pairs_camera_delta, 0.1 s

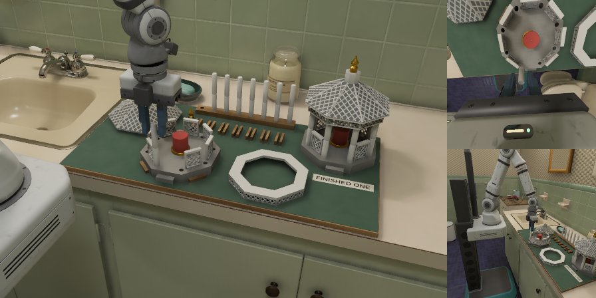R -143 -42 920, -2 82 57, 96 18 -23, 25. Base. Camera 1413, 2 -83 -56

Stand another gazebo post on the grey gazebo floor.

position x=+0 y=-3 z=-2 rotation rx=+0.0 ry=+0.0 rz=-0.1 grip=+1 | base forward=+0 left=+0 turn_left=+0.0
